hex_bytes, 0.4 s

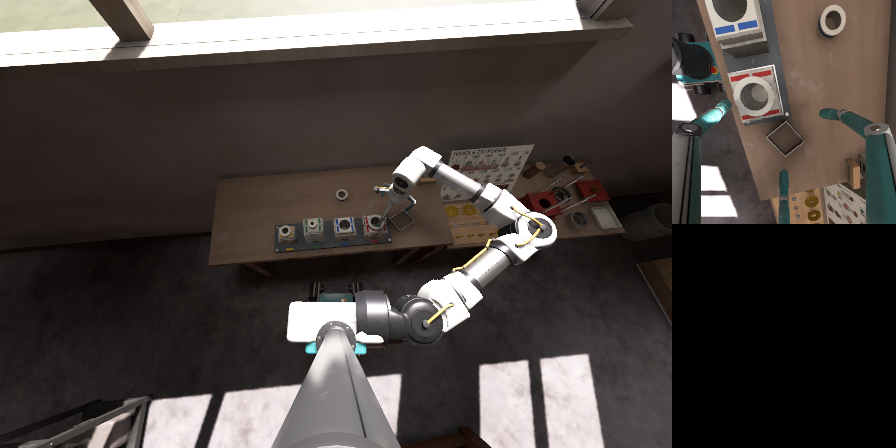R 234 886 415, 5 100 7, 58 -9 81, 140, tips 0 -94 200, 59 33 200, -58 34 200. Base. Camera 1063, 0 93 36, 100 0 0

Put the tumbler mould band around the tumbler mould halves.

589B2EA7D8CF7E5B0333E800800800800800800800800800800800800
